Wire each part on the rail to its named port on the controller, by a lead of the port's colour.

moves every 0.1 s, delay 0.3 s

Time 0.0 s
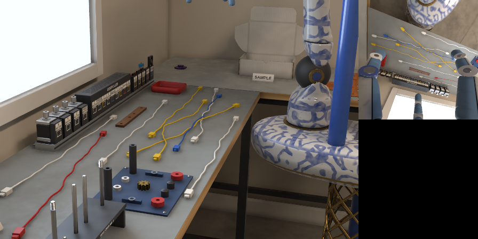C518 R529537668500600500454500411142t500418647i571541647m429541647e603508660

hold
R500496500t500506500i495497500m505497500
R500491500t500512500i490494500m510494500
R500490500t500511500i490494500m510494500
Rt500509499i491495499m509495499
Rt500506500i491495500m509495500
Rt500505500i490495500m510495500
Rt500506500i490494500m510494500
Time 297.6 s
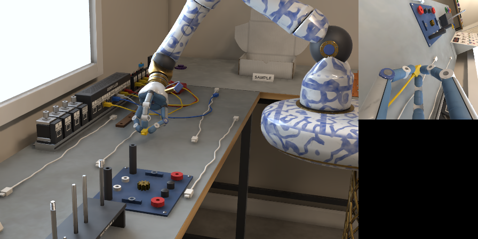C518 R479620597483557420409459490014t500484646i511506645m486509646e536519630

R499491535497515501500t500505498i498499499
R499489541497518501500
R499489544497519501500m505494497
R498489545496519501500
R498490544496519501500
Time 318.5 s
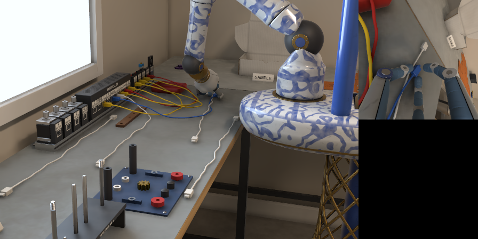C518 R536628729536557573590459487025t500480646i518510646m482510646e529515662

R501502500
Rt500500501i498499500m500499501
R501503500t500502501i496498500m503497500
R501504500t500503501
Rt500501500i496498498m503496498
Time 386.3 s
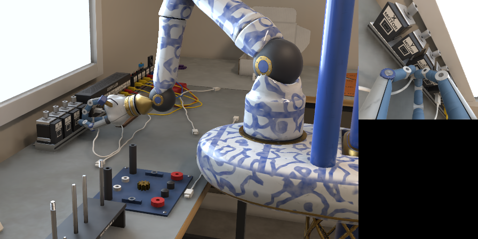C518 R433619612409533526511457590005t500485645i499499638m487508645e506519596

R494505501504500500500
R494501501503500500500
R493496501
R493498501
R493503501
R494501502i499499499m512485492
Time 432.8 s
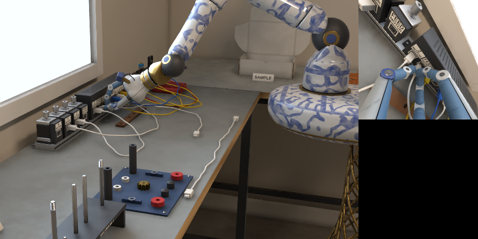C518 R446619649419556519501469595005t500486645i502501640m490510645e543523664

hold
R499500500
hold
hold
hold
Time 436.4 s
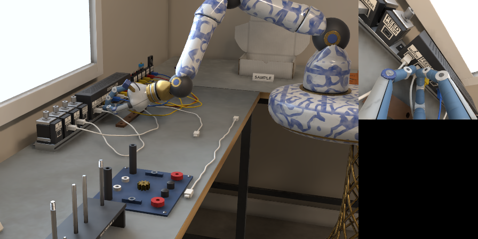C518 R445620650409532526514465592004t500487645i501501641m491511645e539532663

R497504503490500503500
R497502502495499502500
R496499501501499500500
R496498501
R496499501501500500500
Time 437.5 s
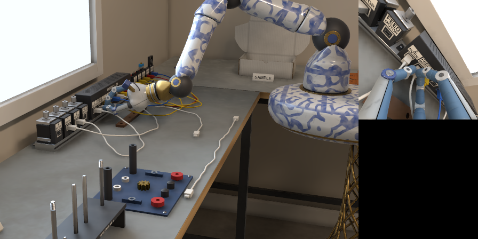C518 R445619650409533525514466593004t500487646i501501641m491511645e539532663

R495498502501500500500
R495498501507500498500
R495501501510500498500
R495503501511500498500
R495504500509500497500
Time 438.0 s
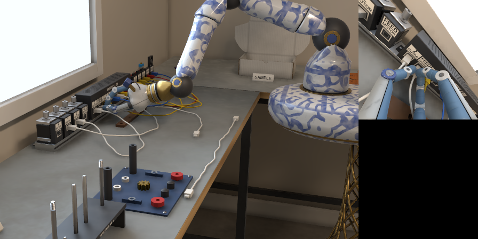C518 R445620650408532523515473595004t500487646i502501641m491511645e539533665

R495500501504500499500
R496497502498500501500
R496498503495500502500e501501511
R496500503494500502500
R496501503496500501500
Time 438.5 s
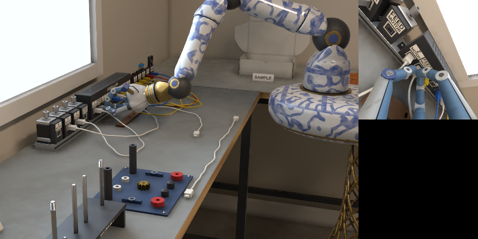C518 R445620649410532528513459590004t500487646i501501641m491511645e539532660

R496501502498500501500
hold
hold
R495504503
R495506503501500500500
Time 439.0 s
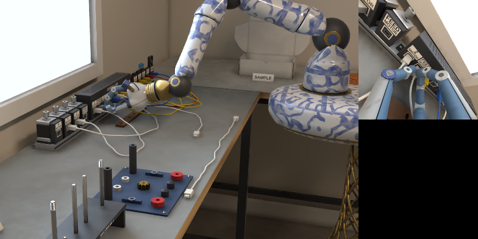C518 R445619650409533526514466593004t500487646i501501641m491511645e539533663

R494502503
R494498503
R493500503
R494504503
R494502503
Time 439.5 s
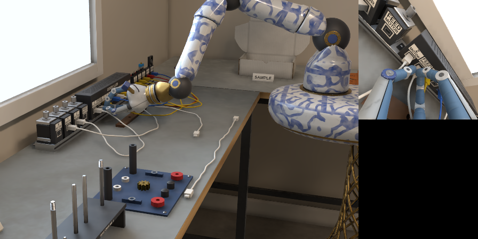C518 R445620650409533526514465593004t500487646i502501641m491511645e539533663

R494498503
hold
R495500502
R495501502
hold
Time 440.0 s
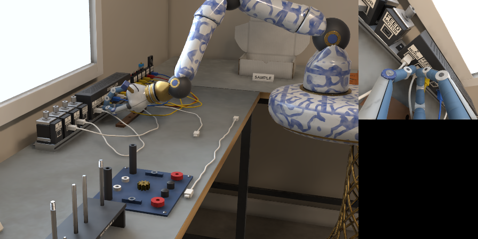C518 R445620650409533526514465593004t500487646i502501641m491511645e539533663

hold
R495503503
R494505503
R493502504
R492500503
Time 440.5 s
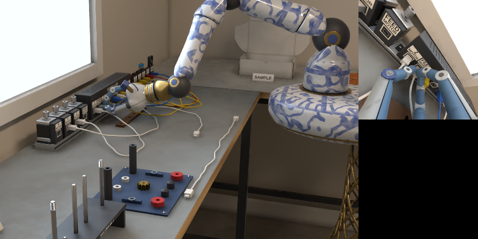C518 R444620650409533526514465593004t500487646i502501641m491511645e539533663

R492502503
R493504503
R493503503
R493500503
hold
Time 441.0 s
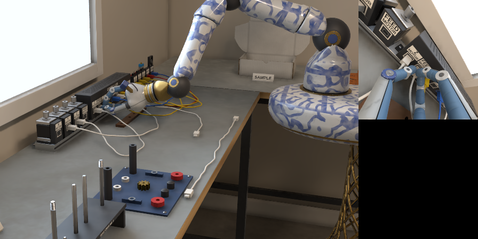C518 R444620650409532526514466593004t500487645i502501641m491512645e539534663

R493501503500500499500
R496501503499500494500
R498501503497500489500
R499500502496500485500
R500500501495500484500
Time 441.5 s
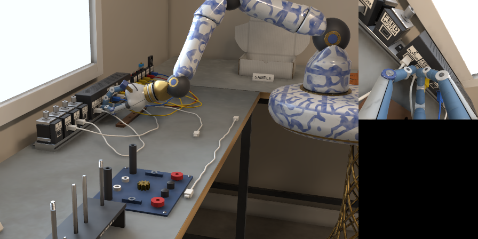C518 R444620650409533526514465593004t500487645i502501641m491512645e539533663

hold
R501501501499500496500
hold
hold
R500501500i491496494m515487490
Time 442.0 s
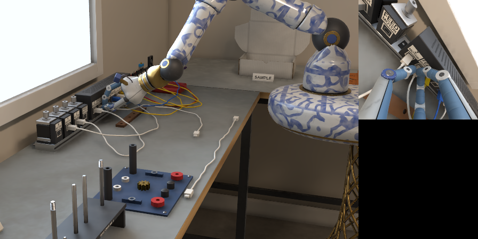C518 R444620650418553523507470595005t500486646i503501642m492511645e542525663

R500500500t500509495i497499497m510490493
Rt500500499i507505503m500496499
R501500500t500493501i514509505m492501501
R502499500t500492501i515509505m491501501
R503499499t500493501i510506503m490501501
R503499499t500497500m491499501
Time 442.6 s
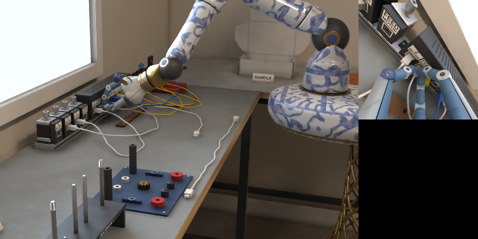C518 R444620650419553523507469595008t500485646i506503642m491512645e542525663

R505498499m491499501
R509494498m493499501
R513489497500499500500m495500501
R516487496500497500500t500501500m499500501
R519487496500494501500m503500500
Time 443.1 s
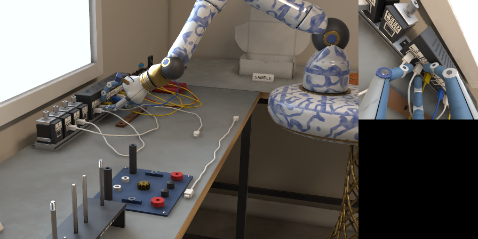C518 R446619650419554523507469595028t500478646i518510646m480510646e543524663

R522490496501489501500m505500500
R524494496502485502500
R525496496502483503500
R525497496501481503500
R525497496501480503500
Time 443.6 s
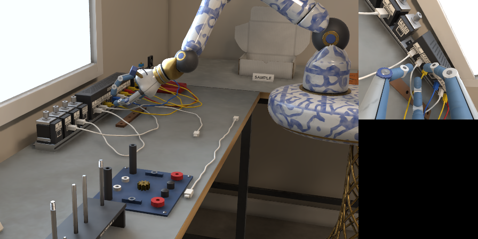C518 R455613647416552514496468595027t500479646i518510646m480510647e548516666

R525498496501480503500
R525498495501480503500
R525498496501480502500
R525499496501480501500
R524500496501480501500
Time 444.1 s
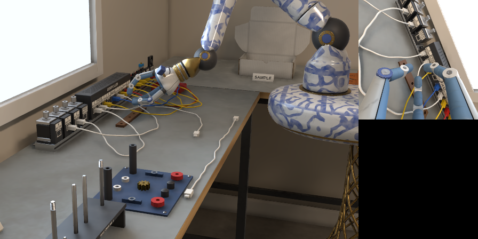C518 R469611644413548486467465587026t500479646i518510646m482510647e555513680

R524500496501480500500
R524501496501480500500
R524501496501480500500
R524501495501479500500
R525500495501479500500
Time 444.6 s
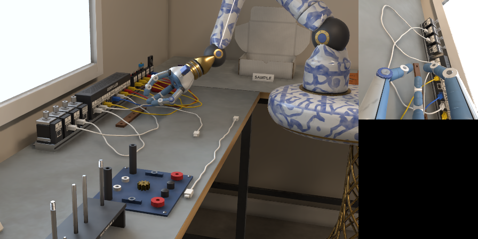C518 R482611640422547458440462570026t500479646i518511646m482510647e563513695

R525501495501480501500
R525503496502481501500e522531536
R525506496503481501500e508509511
R528510494503480500500e495486489
R532513492504480498500e486477475
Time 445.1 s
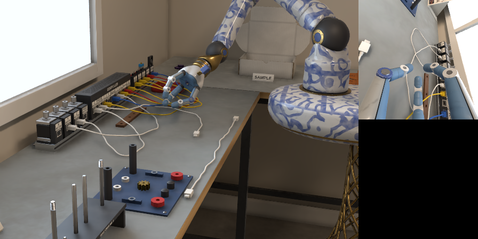C518 R497611636443548433418460541026t500479646i518511646m482510647e577525717

R532514492504480498500e484480474
R528514492504480499500e482487476
R519514492504481500500e480494478
R511515492504483500500e479498480
R505512493504487500500e482501483
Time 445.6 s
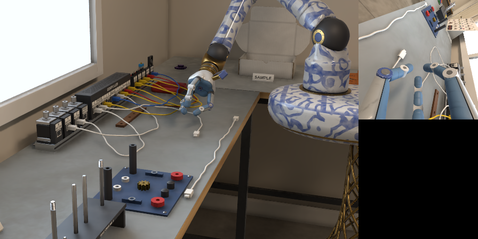C518 R512617632466553422410459512026t500479646i518511646m482510647e574520711

R501508496503491499500
R500504499
hold
hold
hold
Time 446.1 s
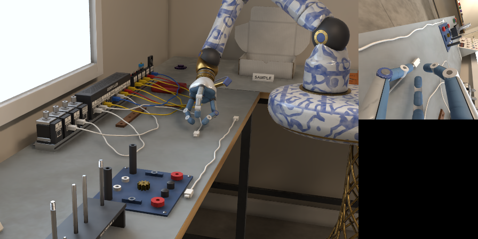C518 R517623629485557419410459488026t500479646i518511646m482510647e565519702

hold
R499501495
R499503490500501501500
R499505484500502501500
R499507483500502500500
R499509487
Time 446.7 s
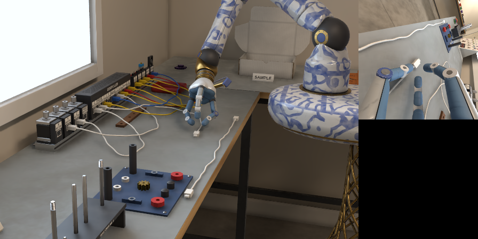C518 R516624628485558420409459488026t500479646i518511646m482510647e564519701

R499510493500501500500
R500509497
R500506498
R500504499
Rt500498501
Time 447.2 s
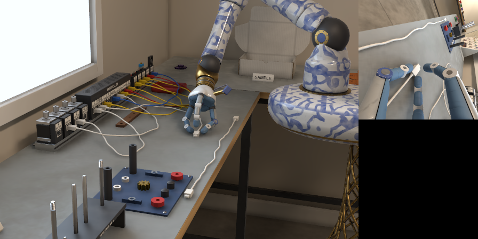C518 R516628622483558420409459490026t500479646i518511646m482510647e560524702

hold
Rt500496502m498499500
Rt500499502i498499500m501497500
R499503500t500502501i496498500m503496500
R499504500t500499500i498499499m501497499
Rt500502499i494496497m506495497
R498504500t500505498i491494495m509493495
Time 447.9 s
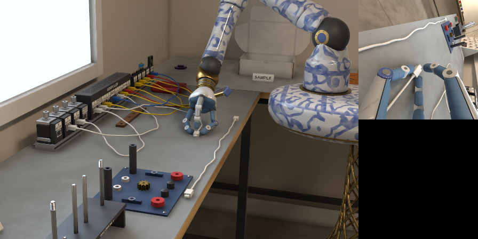C518 R516629621483557420409459490021t500483646i517510647m485510646e560525702

Ri491494495
Ri494497497m508493496
R499499501m507491496
R499495501i499500500
R499487500e506490500
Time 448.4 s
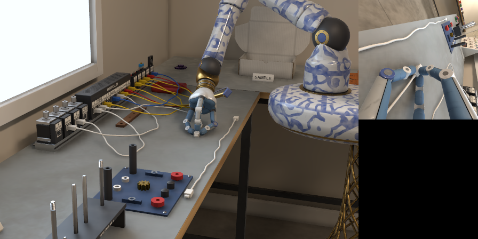C518 R516629621483557420409459490009t500486644i507504641m488511645e560526702

R500480500t500503499i503502502m501493498e508484497
R500478500t500501499i506503503m498495499
R500480500i505503503m498495500
R500487500m500496499
Rt500503499m502497499
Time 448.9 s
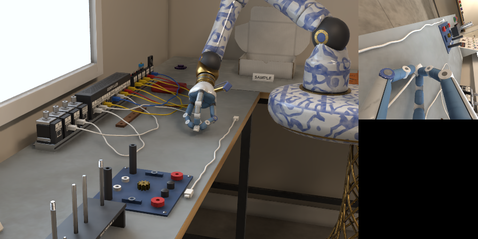C518 R516624621483558420409459490010t500484646i507504642m488509645e562522702

R500499500
hold
hold
R496497500496503501500t500504499i498499499m505496498
R492494501493506501500t500505498m506496497
R490493502493508501500i497498499
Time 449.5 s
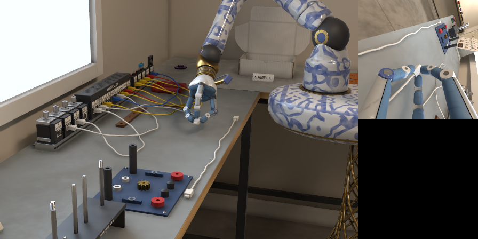C518 R516619621483558420409459490015t500484646i511507644m485508646e564516699

R490494501495508501500m505495497
R489494500495509502500
R488493500495509502500e510519523
R488493501495510502500t500505498i499499499m505494497e511522523
R488494500495510502500e512526524
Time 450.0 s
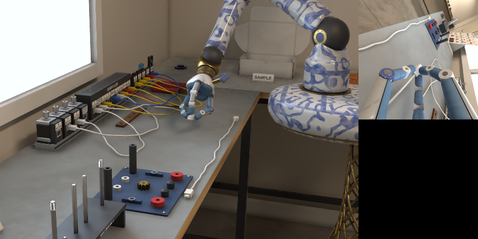C518 R510616621471549418410457506012t500484645i508505643m487509646e567522708

R488494499495510502500e513533526
R487493500496510502500m504494497e516542529
R487493500496510502500e517547528
R489493500496509501500i500501500e504518508
R488494500496510502500m505493497
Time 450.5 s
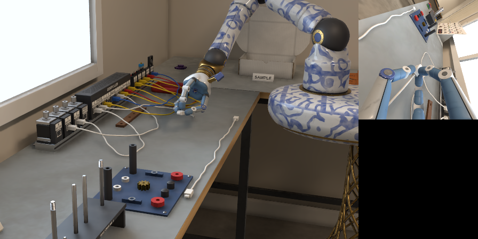C518 R504613622456541420414455524011t500485645i508504643m487509646e572533717

R485494500497512502500m504494498
R480495500497515502500
R476495500497518502500
R473497499499521502500t500506498i499499500m506493496
R472499499500521501500t500507497i497498499m508491495
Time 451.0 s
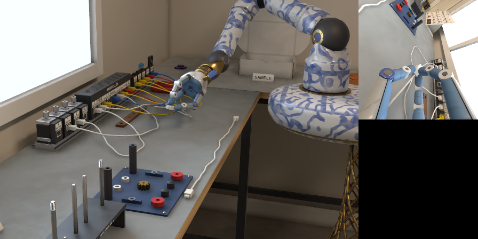C518 R496609622441535427421455542011t500485645i507505643m487509646e572537719

R472500498500522500500t500508497i496497498m510490494
R472500498500522499500t500509496i495497497m511490493e474486455
R472500498501522498500t500510495i495497497m512489492e477486455
R473499497501520497500t500511494i496497497m512488492
R476500498501517497500m510487492
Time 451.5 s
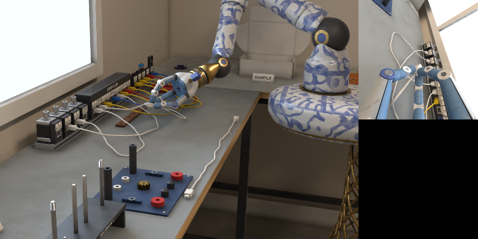C518 R482608622419532452442455568008t500485646i505503641m488509646e558527702

R480500497500513497500i498499499
R482500497500511497500
R481500498500511497500
R478501498501511496500
R476502499501510495500
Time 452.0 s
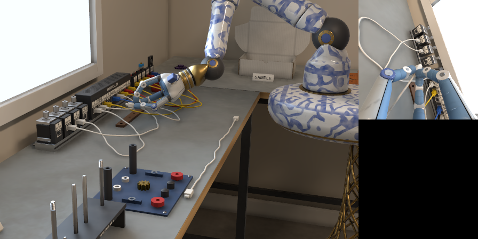C518 R469609622410537477461457582005t500486645i502501640m489510646e549523684

R476502499500510495500i499499499m510486492
R476503499500510495500
R478504498500510495500
R480505499500510495500
R481505500500510495500m509485492
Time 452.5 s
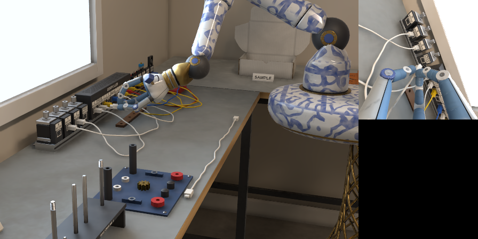C518 R457610622411544494474459587005t500486645i502501640m489510646e545523673

R482505500500510494500
R486507500499510494500
R490509500499509494500
R491509501499509495500t501509496i501501501m507486494
R491508501499509495500t501507497i504503503m504488496
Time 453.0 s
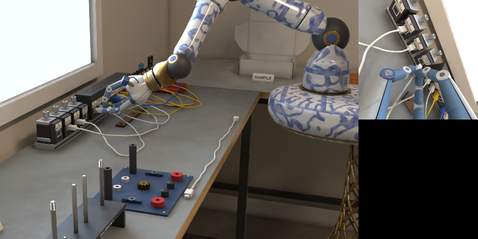C518 R447614623416553510486461591005t500486645i502501639m488509646e541526662

R493508501499508496500i503502502
R494506501499507498500t501504498i506503503m502492497
R497504501
R499501501500502500500m504493497
Ri501501501m505494497
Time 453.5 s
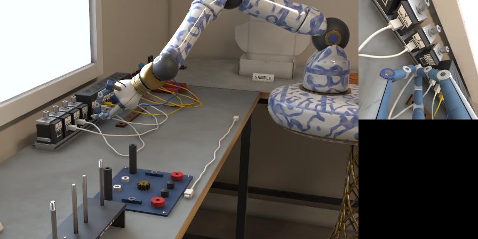C518 R442618624423560521497464593008t500485646i504503641m486508647e539532656

hold
hold
R495498502503499499500
R490497503505498498500
R490498503
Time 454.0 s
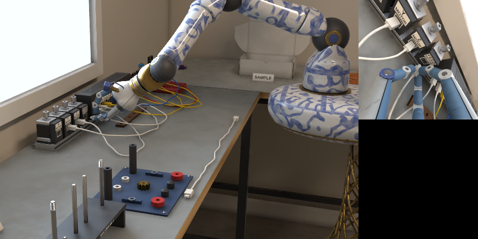C518 R442619624424560523500464593012t500485646i508505643m485508647e538533654

R492499503501499500500
R494499502
R496499500
R498500501m506495497
R499501503i499499499m507494496
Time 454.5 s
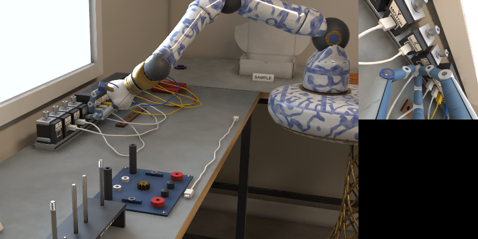C518 R438618625424561524497460591012t500485646i508505643m485508647e537535653

R498501502
R497500501t500506497i498499498m508493495
R496500502496500501500t500508497i496498498m510493495
R496501503494500502500t500509496i495497498m511492494
R497500502499500501500t500511495i495497497m512491493
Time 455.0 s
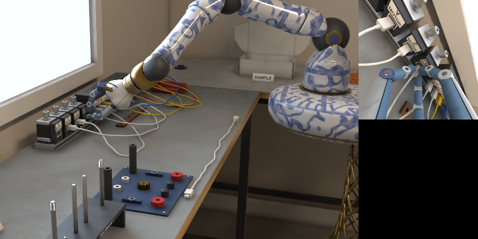C518 R437619626424561524497460591011t500484646i507504643m486508646e537535653

R498500499504500499500t500511494i495497497m512489492
R499499499505500498500m511488493
hold
Ri499500499
hold
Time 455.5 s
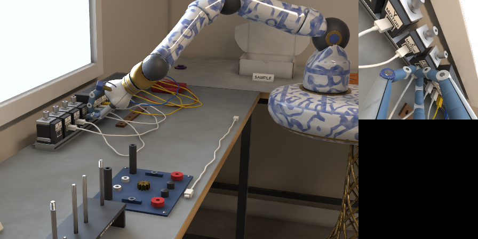C518 R436619626424561524497461592004t500486645i501501639m488510645e537536654

Rt500510495m511486492
hold
R499500501500500502500t500511495i499499499m512485491
R500501500501500507500i498498499m513485491e499504501
R500501500501500512500m513485490
R501502500501501514500t500512494
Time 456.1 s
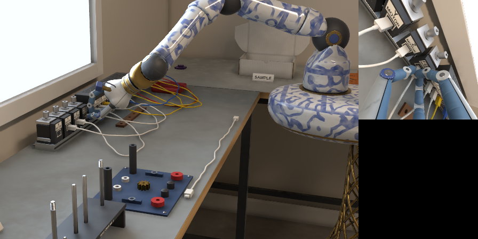C518 R436619626425561524497460591004t500486645i501501638m488510646e537536653

R501502500501500515500
R501503499501500516500
R500502499500500516500
R500503500496500511500
R499504502492500506500i498499498m512485491
